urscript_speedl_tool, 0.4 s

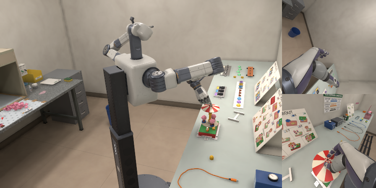R 420 789 1474, 50 86 -1, -1 0 -100, 9, tips 15 29 124, 15 62 125, 7 45 63, -10 43 56, -22 41 51. L 35 329 1969, 85 -3 53, 48 -36 -80, 96, tips 15 12 123, 21 -106 124, 4 -106 125, -13 -107 122, -28 -104 102. Base. Camera 990, -3 42 91, 100 8 0

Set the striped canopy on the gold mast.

speedl(in_tool([-0.004, -0.003, 0.004, 0.00, 0.00, 0.00]), a=5) # right
rq_move(255) # right
set_thumb([0.000, 0.000, 0.000]) # right
set_index([0.000, 0.000, 0.000]) # right
set_middle([0.000, 0.000, 0.000]) # right
set_ring([0.000, 0.000, 0.000]) # right
set_little([0.000, 0.000, 0.000]) # right
speedl(in_tool([0.000, 0.000, 0.000, 0.00, 0.00, 0.00]), a=5) # left
rq_move(0) # left
set_thumb([0.000, 0.000, 0.000]) # left
set_index([0.000, 0.000, 0.000]) # left
set_middle([0.000, 0.000, 0.000]) # left
set_ring([0.000, 0.000, 0.000]) # left
set_little([0.000, 0.000, 0.000]) # left
set_base([0.000, 0.000, 0.000])
